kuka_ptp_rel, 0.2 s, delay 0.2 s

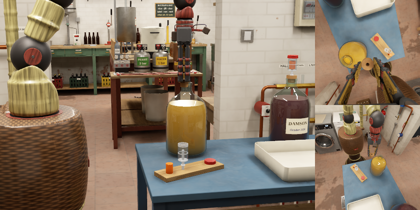R joints -5 25 -9 112 0 52 -151, 581 43 329, 0 -1 -100, -41 -91 1, 39. Torso joints 254. Camera 32 -1399 527, 29 94 -20, 96 -29 -1

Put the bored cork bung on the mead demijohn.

PTP_REL {A1 -3.26, A2 0.25, A3 -0.10, A4 -1.53, A5 0.04, A6 1.39, A7 3.24}
GRIP(33.7)
